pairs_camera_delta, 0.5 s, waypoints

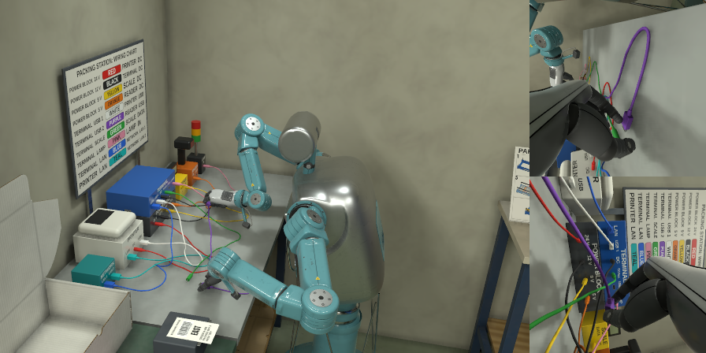R -205 98 1988, -50 22 84, -83 -42 -38, 4, tips 14 33 124, 15 61 126, 7 45 65. L -182 326 1633, -62 61 49, -33 36 -87, 17, tips 15 -25 124, 15 -70 126, 6 -43 74. Base. Camera 974, 4 -92 -40

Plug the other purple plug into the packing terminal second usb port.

R: position x=-10 y=-5 z=+0 rotation rx=-1.9 ry=-2.2 rz=+9.8 grip=-4 thumb thumb_x=+1 thumb_y=+7 thumb_z=-2 index index_x=+1 index_y=-8 index_z=-2 middle middle_x=+0 middle_y=+0 middle_z=+0 | L: position x=-2 y=+4 z=-3 rotation rx=-0.1 ry=+0.0 rz=+0.0 grip=-1 thumb thumb_x=+0 thumb_y=+0 thumb_z=+0 index index_x=+0 index_y=+2 index_z=-1 middle middle_x=+0 middle_y=+0 middle_z=+0 | base forward=+0 left=+0 turn_left=+0.0
